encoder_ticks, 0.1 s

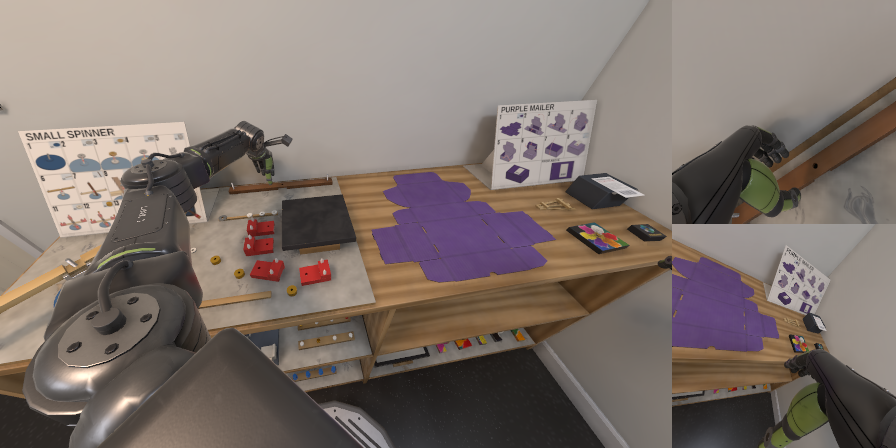R joints 97 61 -80 100 77 -74 32, 539 -286 208, 0 0 -100, 99 15 0, 96, tips 15 -12 123, 21 106 124, 4 106 125, -13 107 122, -28 104 102. L joints 81 67 -83 50 68 -54 36, 540 672 62, 0 0 -100, -70 -71 0, 45, tips 15 -17 124, 21 -76 126, 4 -76 125, -12 -77 122, -28 -79 110. Torso joints 380. Base. Head 35 44. Camera 90 49 513, 59 42 -69, 58 -81 0
3153,2742,1141,3190,2929,1211,2412,96,15,-12,123,21,106,124,4,106,125,-13,107,122,-28,104,102,2969,2812,1099,2622,2821,1428,2455,45,15,-17,124,21,-76,126,4,-76,125,-12,-77,122,-28,-79,110,380,0,0,2048,2452,2543

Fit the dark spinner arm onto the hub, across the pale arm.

3153,2742,1141,3190,2929,1211,2412,96,15,-12,123,21,106,124,4,106,125,-13,107,122,-28,104,102,2956,2813,1099,2622,2822,1440,2459,45,15,-16,124,21,-77,126,4,-77,125,-12,-76,122,-27,-79,110,380,0,0,2048,2451,2543
